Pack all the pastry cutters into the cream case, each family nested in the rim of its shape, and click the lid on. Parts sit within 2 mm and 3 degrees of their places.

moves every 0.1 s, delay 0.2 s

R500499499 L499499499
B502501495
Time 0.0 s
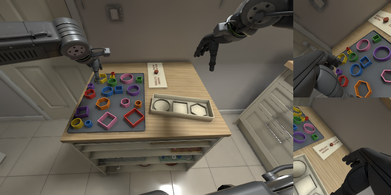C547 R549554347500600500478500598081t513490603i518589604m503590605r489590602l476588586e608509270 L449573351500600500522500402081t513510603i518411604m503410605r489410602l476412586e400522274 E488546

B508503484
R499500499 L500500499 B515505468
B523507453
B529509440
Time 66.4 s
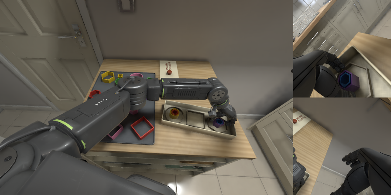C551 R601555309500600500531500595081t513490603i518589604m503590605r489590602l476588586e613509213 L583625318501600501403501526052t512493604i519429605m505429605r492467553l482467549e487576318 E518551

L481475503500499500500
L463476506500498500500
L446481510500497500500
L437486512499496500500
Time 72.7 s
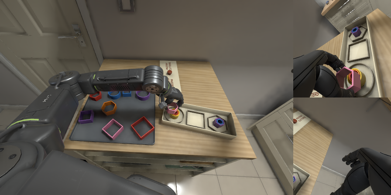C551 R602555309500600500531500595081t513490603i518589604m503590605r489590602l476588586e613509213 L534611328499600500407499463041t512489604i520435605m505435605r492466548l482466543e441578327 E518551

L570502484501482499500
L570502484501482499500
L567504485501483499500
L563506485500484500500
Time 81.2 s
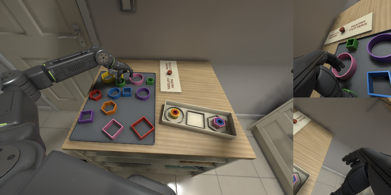C551 R602555309500600500531500595081t513490603i518589604m503590605r489590602l476588586e613509213 L465616383500600499422500438056t513495604i520427605m506427605r491466556l482467550e401567311 E518551

hold
hold
hold
hold
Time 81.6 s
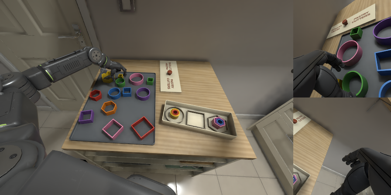C551 R602555309500600500531500595081t513490603i518589604m503590605r489590602l476588586e613509213 L459619387500600500421500438056t513495604i520427605m506427605r491466556l482467550e401567311 E518551

L499503499t500502500i500497500m500498500
L499506499t500507500i500493500m500493500
L499510499i500493500
L500512499
L500514500
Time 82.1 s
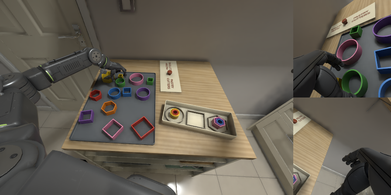C551 R602555309500600500531500595081t513490603i518589604m503590605r489590602l476588586e613509213 L458620387500600500421500438067t512500604i520421605m506421606r491466556l482467550e401568311 E518551

L500514500
L500513499
L500510499
L500506499
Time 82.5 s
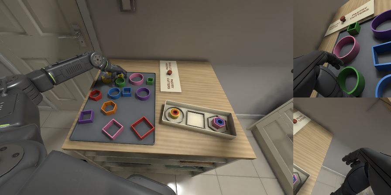C551 R602555309500600500531500595081t513490603i518589604m503590605r489590602l476588586e613509213 L458626387500600500421500438070t512502604i520419605m506420605r491466556l482467550e401570311 E518551

hold
hold
hold
hold
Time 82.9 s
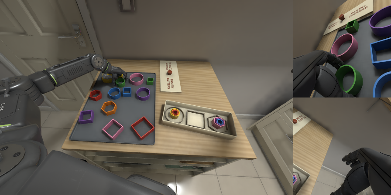C551 R602555309500600500531500595081t513490603i518589604m503590605r489590602l476588586e613509213 L458627387500600500421500438070t512502604i520419605m506420605r491466556l482467550e402571311 E518551

hold
hold
L501499498
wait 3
Lt500496500i500503500m500502500
Lt500494500i500505500m500505500
Lt500494500i500505500
Lt500494500i500505500m500505500
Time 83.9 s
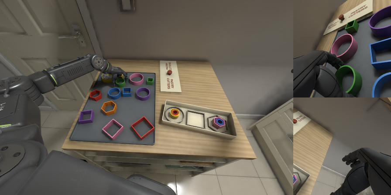C551 R602555309500600500531500595081t513490603i518589604m503590605r489590602l476588586e613509213 L458627387500600500421500438066t513500604i520421605m506421605r491466556l482467550e402571311 E518551

Lt500494500i500505500m500505500
Lt500495500i500505500m500505500
Lt500495500i500505500m500505500
Lt500498500i500501500m500501500
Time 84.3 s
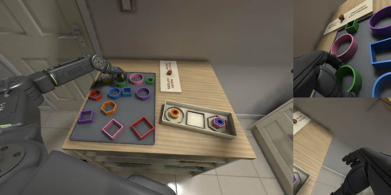C551 R602555309500600500531500595081t513490603i518589604m503590605r489590602l476588586e613509213 L458627387500600500421500438053t513493604i520428605m506428606r491466556l482467550e402571311 E518551

Lt500492500i500503500m500502499r500500499l501500499
Lt501486499i500505500m500505499r500500497l501500498
L500497499t501485499i499506500m500506499
L500488499t501485499i499508500m500508499l501500498
L501477498r500500498l501500498
L510467492500501500500r500500498
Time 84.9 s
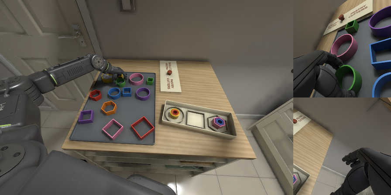C551 R602555309500600500531500595081t513490603i518589604m503590605r489590602l476588586e613509213 L458625387500600500421500438050t513491605i520429605m506429605r492466553l483467548e402570311 E518551

L521463483500503500500r500500498l500500498
L536469472500505500500
L547477463500507500500m500506499r500500498l500500498
L555485457500508500500
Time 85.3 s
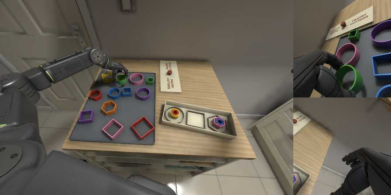C551 R602555309500600500531500595081t513490603i518589604m503590605r489590602l476588586e613509213 L464616383500600500420500440050t513491605i520429606m506430605r492466551l482467546e400567310 E518551

L558490455500509500500
L560493454500509500500r500499498l500499499
L560495454499509500500
L560496454499509499500
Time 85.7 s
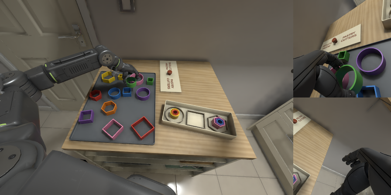C551 R602555309500600500531500595081t513490603i518589604m503590605r489590602l476588586e613509213 L482612369499600501415500448050t513491605i520429606m506429605r492466549l482467544e403567313 E518551

L559497454499509499500
L559499453500509499500
L559500453500509500500
L559501453500509500500
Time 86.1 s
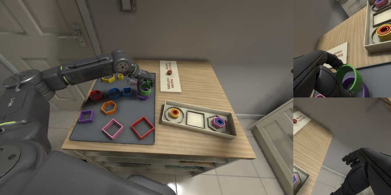C551 R602555309500600500531500595081t513490603i518589604m503590605r489590602l476588586e613509213 L502611354500600500410500457050t513491605i520429606m506429605r492465548l482466544e411570318 E518551

L558502454500509500500
L556504457500508499500
L551506460500508499500
L541509467500506499500
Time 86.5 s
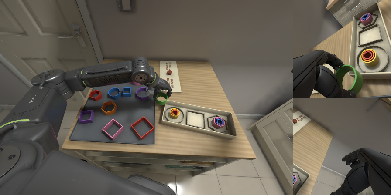C551 R602555309500600500531500595081t513490603i518589604m503590605r489590602l476588586e613509213 L522612339499600500406500466049t513491605i520429606m506429605r492465548l482466544e425574324 E518551

L530510475500505500500
L517507485
hold
hold
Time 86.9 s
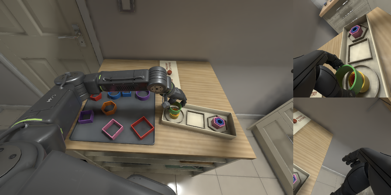C551 R602555309500600500531500595081t513490603i518589604m503590605r489590602l476588586e613509213 L533615330499600500404499472049t513491605i520429606m506429605r492465548l482466544e436578326 E518551

L499500499500500499500
hold
hold
hold
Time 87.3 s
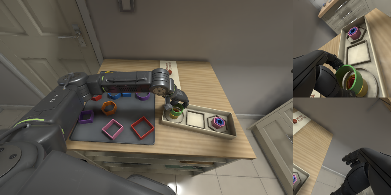C551 R602555309500600500531500595081t513490603i518589604m503590605r489590602l476588586e613509213 L534615330500600500404500472049t513491605i520429606m506429605r492465548l482466544e437578326 E518551

L498502500498500499500
L497505501497500499500
L496507502496500498500
L496508502
L497509501
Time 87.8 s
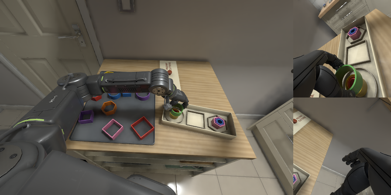C551 R602555309500600500531500595081t513490603i518589604m503590605r489590602l476588586e613509213 L534616330501600498404500472049t513491605i520429606m506429605r492465548l482466544e436579325 E518551

L499511500
L500513499
L500515498
L500515499500500500500
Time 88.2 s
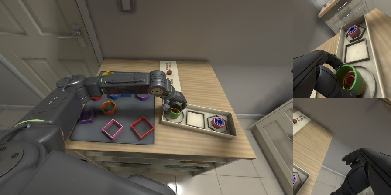C551 R602555309500600500531500595081t513490603i518589604m503590605r489590602l476588586e613509213 L533619331502600496404501472049t513491605i520429606m506429605r492465548l482466544e435581324 E518551

L500514499
L499511499
L499507499
hold
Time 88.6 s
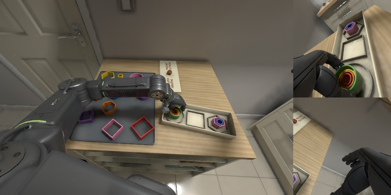C551 R602555309500600500531500595081t513490603i518589604m503590605r489590602l476588586e613509213 L533625330502600496404500472049t513491605i520429606m506429605r492465548l482466544e435584324 E518551

L499501499
hold
hold
hold
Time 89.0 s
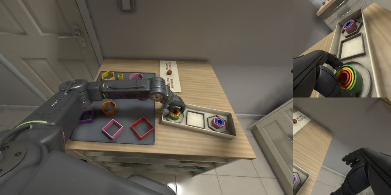C551 R602555309500600500531500595081t513490603i518589604m503590605r489590602l476588586e613509213 L533626330502600496404501472049t513491605i520429606m506430605r492465548l482466544e435584323 E518551

hold
L499500500
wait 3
L499498499
L499497499
L500497499
L501498499
hold
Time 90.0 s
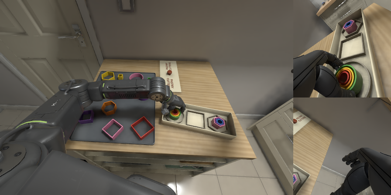C551 R602555309500600500531500595081t513490603i518589604m503590605r489590602l476588586e613509213 L533626330502600496404501472049t513491605i520429606m506430605r492465548l482466544e435584323 E518551

hold
L499500500
L497500500
L497501500
hold
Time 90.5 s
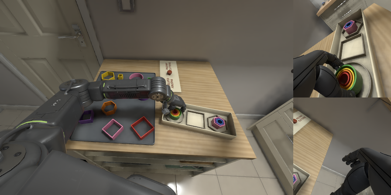C551 R602555309500600500531500595081t513490603i518589604m503590605r489590602l476588586e613509213 L534625330502600496404501472049t513491605i520429606m506430605r492465548l482466544e435584323 E518551

L499501499
hold
hold
hold
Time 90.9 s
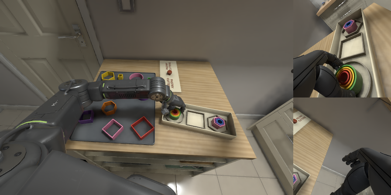C551 R602555309500600500531500595081t513490603i518589604m503590605r489590602l476588586e613509213 L533626331502600496404501472050t513491605i520429606m506430605r492465548l482466544e435584323 E518551

hold
Lt501493500i500504500m500503500
Lt501500500i500501500m500501500
L499500500t500501500i500499500m500499500
Lt500501500i500498500m500498500
Lt500501500i500497500m500497500
Lt500502500i500497500m500497500
Lt500506500i500494500m500494500r500500502l500500501
Li500496500r500501505
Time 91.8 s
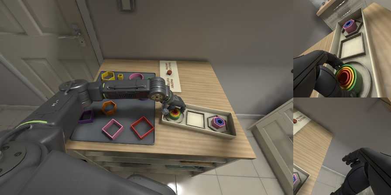C551 R602555309500600500531500595081t513490603i518589604m503590605r489590602l476588586e613509213 L533626331502600496404501472055t513494605i520426606m506427605r492465548l482466544e435584323 E518551

Ll500501504
Lr500500502
L499496499r500500502
L499490499l500500501
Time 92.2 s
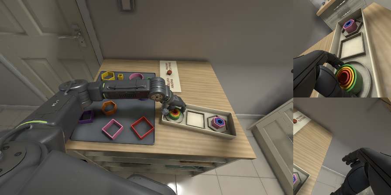C551 R602555309500600500531500595081t513490603i518589604m503590605r489590602l476588586e613509213 L533626331502600496404501472065t513499605i520422606m506422605r492466553l482467546e435584323 E518551

L499484499r500500502l500500501
L499479499l500500501
L499481499r500500501l500500501
Ll501500501
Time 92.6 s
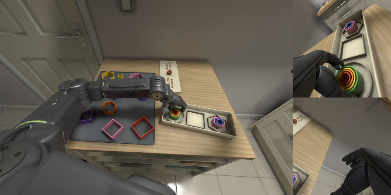C551 R602555309500600500531500595081t513490603i518589604m503590605r489590602l476588586e613509213 L533623331502600496404501472066t513500605i520422606m506422605r492466554l482467548e435582324 E518551

hold
hold
Ll500500501
hold
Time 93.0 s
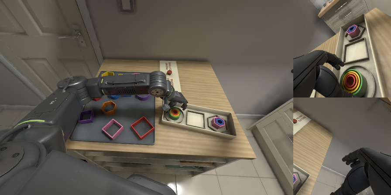C551 R602555309500600500531500595081t513490603i518589604m503590605r489590602l476588586e613509213 L533619331502600496404501472066t513500605i520422606m506422605r492466555l482467549e435581325 E518551

L498498500t500498500i500502500m500503500
L493494505500497500500t500493500i500507500m500508500
L485489512500493500500t500489500i500511500m500512500
L473486523500488500500t500490500i500510500m500505500
L462487533500483500500t500497500i500504500m500505500
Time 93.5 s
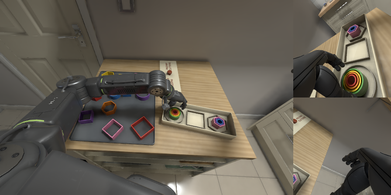C551 R602555309500600500531500595081t513490603i518589604m503590605r489590602l476588586e613509213 L532618332502600496405500470052t513493605i520428606m506429605r492466555l482467550e434580324 E518551

L453489541501479500500t500497500i500502500
L447492546501477501500i500502500
L445494548501476501500t499499500i500501500
L444496549501475501500t500498500i500502500m500502500
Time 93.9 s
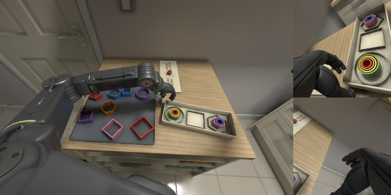C551 R602555309500600500531500595081t513490603i518589604m503590605r489590602l476588586e613509213 L518614344502600497413501450042t513488605i520434606m506434605r492466555l482467550e423577322 E518551

L444497549501475501500t500499500i500500499m500501500
L443498550501475501500
L444498549501475501500i500499500m500499500
L444500549501475501500
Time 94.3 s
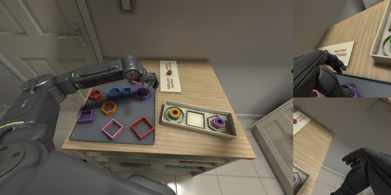C551 R602555309500600500531500595081t513490603i518589604m503590605r489590602l476588586e613509213 L500613361502600498431500428039t513487605i520435605m506435605r492466555l482467550e413575318 E518551

L444501549501475501500
L444502549501475502500
L444503550501475502500
L445505549501475502500
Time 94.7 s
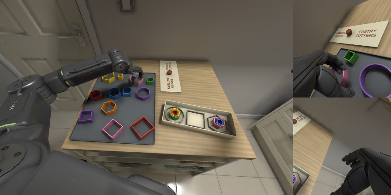C551 R602555309500600500531500595081t513490603i518589604m503590605r489590602l476588586e613509213 L482613377502600499454500411040t513487605i520434605m506434605r492466555l482467550e407573315 E518551

L448507547501476501500
L452508542501478501500
L461510534501482501500
L472512525501487501500
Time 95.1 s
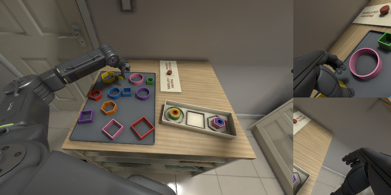C551 R602555309500600500531500595081t513490603i518589604m503590605r489590602l476588586e613509213 L464615393501600499479500402040t513487605i520434605m506434605r492466555l482467550e407573315 E518551

L484509514501492501500
L493505506
hold
hold
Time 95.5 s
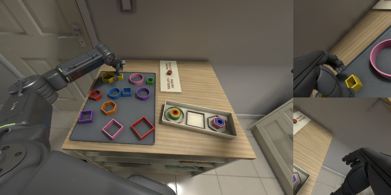C551 R602555309500600500531500595081t513490603i518589604m503590605r489590602l476588586e613509213 L457619400500600500491500400040t513487605i520434605m506434605r492466555l482467550e409574315 E518551

hold
L500505499
L500512499
L500518499
L500520499
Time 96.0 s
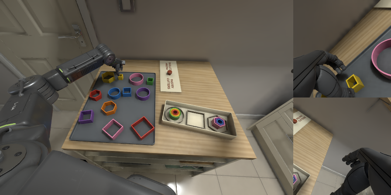C551 R602555309500600500531500595081t513490603i518589604m503590605r489590602l476588586e613509213 L457620400500600500492500400040t513487605i520434605m506434605r492466555l482467550e409575315 E518551

L500518499
L500514498
L500508498
hold
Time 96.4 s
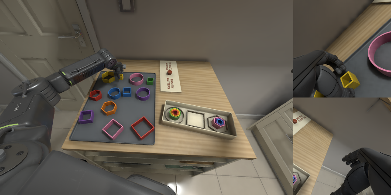C551 R602555309500600500531500595081t513490603i518589604m503590605r489590602l476588586e613509213 L457626400500600500491500400040t513487605i520434605m506434605r492466555l482467550e410577315 E518551

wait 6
L500499499
hold
hold
Lt500495500i500505500m500505500
hold
L500499499t500495500i500505500m500505500
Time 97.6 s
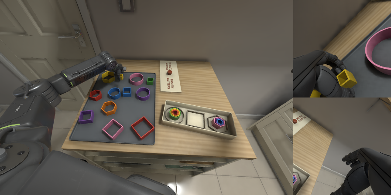C551 R602555309500600500531500595081t513490603i518589604m503590605r489590602l476588586e613509213 L457627400500600500491500400040t513487605i520434605m506434605r492466555l482467550e410577315 E518551

Lt500495500i500505500m500505500
Lt500495500i500505500m500505500
Lt500495500i500505500m500505500
Lt500499500i500505500m500506500
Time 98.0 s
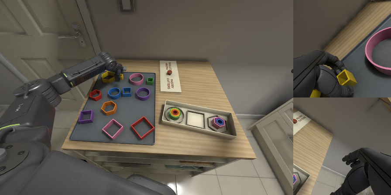C551 R602555309500600500531500595081t513490603i518589604m503590605r489590602l476588586e613509213 L457627400500600500491500400026t513480605i520441605m506441605r492466555l482467550e410577315 E518551

Lt500496499i500502500m500502499
Lt500489497i499503499m500503498r500500499l500500498
Lt501483495i499504498m499504497r500500497
L500493499i499506498m499506498l501500498
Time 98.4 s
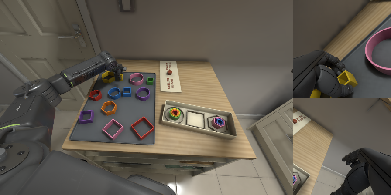C551 R602555309500600500531500595081t513490603i518589604m503590605r489590602l476588586e613509213 L457627400500600500491500400023t513480605i520444606m506444606r492466555l482467550e410577315 E518551

L500483499i499508498m499508498r500500498l501500498
L505472495500503500500r500500498
L514466488500507500500m500508497r500500498l500500498
L527468479500513500500r500500498l500500498
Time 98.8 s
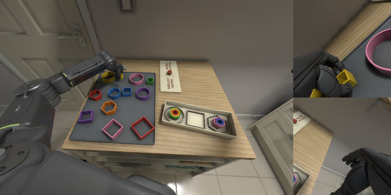C551 R602555309500600500531500595081t513490603i518589604m503590605r489590602l476588586e613509213 L457625400500600500491500400021t513477604i520443605m505443606r492466552l483467547e410576315 E518551

L539474470500519500500
L547482464499523500500r500500498l500500498
L551489461499525500500
L552492460499526500500
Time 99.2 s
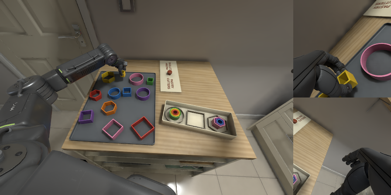C551 R602555309500600500531500595081t513490603i518589604m503590605r489590602l476588586e613509213 L466615393500600501477501403021t513478604i520444605m505444605r492467550l482467545e409574315 E518551

L552494459500526499500r499499499l500499499
L553496459500526499500
L553497459499526499500
L553497459499526500500
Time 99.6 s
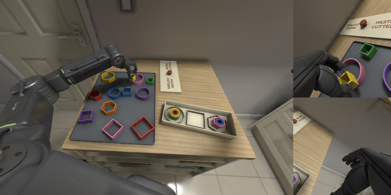C551 R602555309500600500531500595081t513490603i518589604m503590605r489590602l476588586e613509213 L483612380499600501450500413021t513478604i520444605m505444605r492466548l482467544e411575316 E518551

L552497460499526500500r500499499l500499499
L552498460500526500500
L552498460500526499500
L552499460500526499500
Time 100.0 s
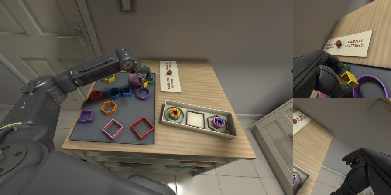C551 R602555309500600500531500595081t513490603i518589604m503590605r489590602l476588586e613509213 L500611368499600500427500432021t513478604i520444605m505444605r491465547l482466543e418577319 E518551

L552499460500525499500
L551499460500525500500
L551500460500525500500
L551501459499526500500
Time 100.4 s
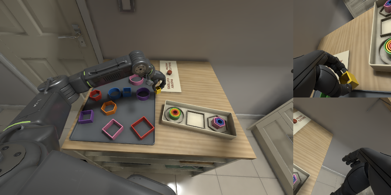C551 R602555309500600500531500595081t513490603i518589604m503590605r489590602l476588586e613509213 L520611353500600501409500459021t513478604i520444605m505444605r492465547l482465543e428580323 E518551

L551501460499526499500
L552501460500526499500
L552502460500525499500
L550503461500525500500
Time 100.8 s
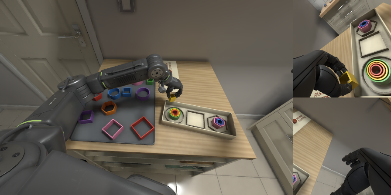C551 R602555309500600500531500595081t513490603i518589604m503590605r489590602l476588586e613509213 L535612342499600500401499484021t513478604i520444605m505444605r492465547l482465543e442581325 E518551

L547505463500523500500
L540507467500520499500
L532508474500516499500
L521507482500511499500
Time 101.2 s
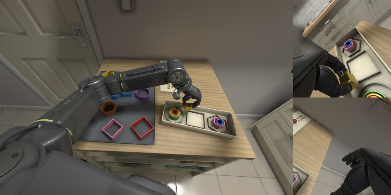C551 R602555309500600500531500595081t513490603i518589604m503590605r489590602l476588586e613509213 L552613330499600500401499512021t513478604i520444605m505444605r492465547l482465543e458582325 E518551

L511504490
hold
hold
hold
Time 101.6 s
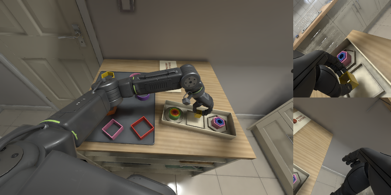C551 R601555309500600500531500595081t513490603i518589604m503590605r489590602l476588586e613509213 L559615324500600500403500524021t513478604i520444605m505444605r492465547l482465543e464583324 E518551

L498502499500501499500
L498504499499501499500
L498506499499501498500
L498507499
